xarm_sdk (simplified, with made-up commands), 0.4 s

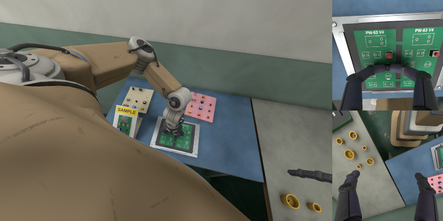R 314 -291 277, 0 0 -100, 0 100 0, 126, tips 0 -74 146, 0 74 147. L 262 166 12, 0 0 -100, 45 -89 0, 7, tips 0 12 129, 0 -12 129. Base. Head 40 59. Camera 67 42 652, 39 33 -86, 64 -77 0
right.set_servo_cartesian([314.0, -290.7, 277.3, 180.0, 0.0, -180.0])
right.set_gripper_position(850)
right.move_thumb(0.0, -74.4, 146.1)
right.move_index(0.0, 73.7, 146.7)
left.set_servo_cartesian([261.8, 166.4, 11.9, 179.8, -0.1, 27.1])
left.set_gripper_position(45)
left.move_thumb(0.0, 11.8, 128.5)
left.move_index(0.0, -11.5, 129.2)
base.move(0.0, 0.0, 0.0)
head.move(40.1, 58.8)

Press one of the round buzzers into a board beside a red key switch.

right.set_servo_cartesian([315.1, -290.6, 277.0, 180.0, 0.0, -180.0])
right.move_index(0.0, 73.6, 146.8)
left.set_servo_cartesian([261.9, 167.2, 12.5, 179.9, 0.0, 27.1])
left.set_gripper_position(0)
left.move_thumb(0.0, -3.9, 118.2)
left.move_index(0.0, 13.1, 112.4)
head.move(39.9, 58.7)
